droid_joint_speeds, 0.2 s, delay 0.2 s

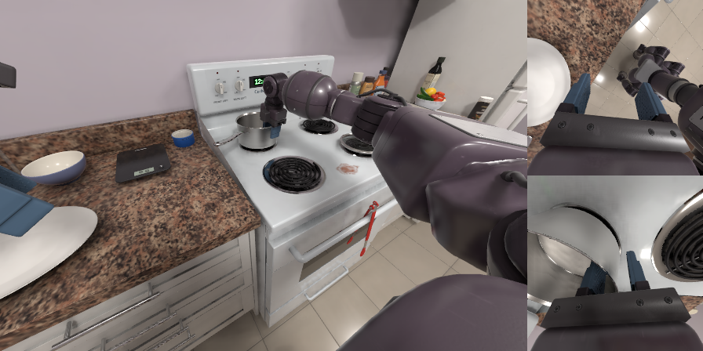R joints 82 60 -54 58 81 -88 -82, 798 -417 994, 10 1 -99, -99 -11 -11, 36. L joints 81 65 -33 130 101 -91 20, 493 124 1153, 10 -36 -93, -90 -43 7, 72. Torso joints 188. Camera 220 -44 1307, 68 -40 -61, -51 -86 0

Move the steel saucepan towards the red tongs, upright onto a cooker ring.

[0.00, 0.00, 0.00, 0.01, 0.00, 0.00, 0.00, 1.00, 0.00, 0.00, 0.00, 0.00, 0.00, 0.00, 0.00, 0.24, 0.000]
